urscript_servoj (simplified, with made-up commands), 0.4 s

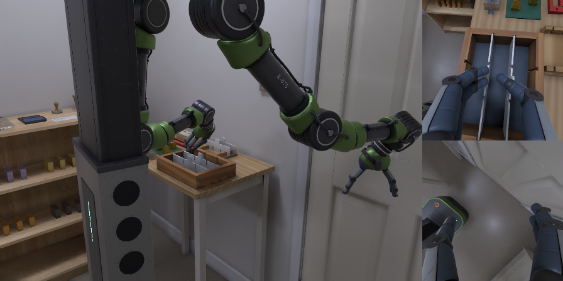R joints 6 37 52 29 -115 36, 651 -213 117, 13 10 -99, 78 -63 4, 126, tips 0 -75 146, 12 74 147, -12 74 147. L joints 21 -17 116 -23 -58 161, 365 452 119, -18 54 -82, 98 19 -9, 12, tips 0 15 145, 12 -14 146, -12 -15 147. Torso joints 739. Base. Camera -355 -880 639, 50 81 -31, 85 -52 0
right: servoj([0.0964, 0.6452, 0.9113, 0.5046, -2.0145, 0.6302])
right: rq_move(0)
right: set_thumb([0.000, -0.075, 0.146])
right: set_index([0.012, 0.074, 0.147])
right: set_middle([-0.012, 0.074, 0.147])
left: servoj([0.3604, -0.2909, 2.0245, -0.4030, -1.0115, 2.8136])
left: rq_move(230)
left: set_thumb([0.000, 0.015, 0.145])
left: set_index([0.012, -0.014, 0.146])
left: set_middle([-0.012, -0.015, 0.147])
set_torso([0.739])
set_base([0.000, 0.000, 0.0000])

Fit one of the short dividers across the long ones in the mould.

right: servoj([0.0966, 0.6438, 0.9144, 0.5049, -2.0156, 0.6305])
left: servoj([0.4110, -0.0094, 1.7669, -0.3605, -1.0081, 2.7519])
left: rq_move(229)
